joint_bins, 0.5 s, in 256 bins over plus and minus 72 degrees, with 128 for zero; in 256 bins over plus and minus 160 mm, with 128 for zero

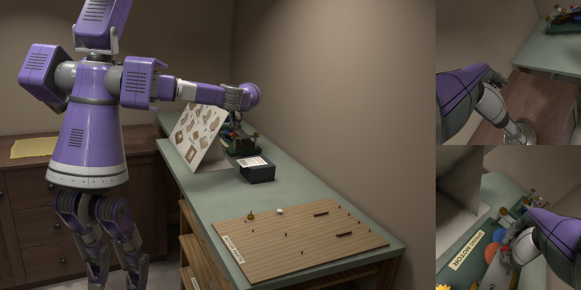R joints 83 59 -78 54 118 -54 -59, 561 -413 112, 4 3 -100, 77 64 5, 12, tips 15 33 124, 24 61 125, 6 59 125, -10 41 58. L joints 60 31 -26 116 34 -108 36, 495 175 246, 0 0 -100, -100 0 0, 96, tips 15 12 123, 21 -106 124, 4 -106 125, -13 -107 122. Torso joints 514. Base. Camera -1098 -694 725, 90 20 -39, 23 -97 4

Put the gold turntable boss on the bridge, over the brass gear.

129 131 128 133 127 127 131 65 128 122 129 128 133 128 128 135 128 128 128 134 128 128 128 128 128 128 128 255 128 128 128 128 128 128 128 128 128 128 128 128 128 128 128 128
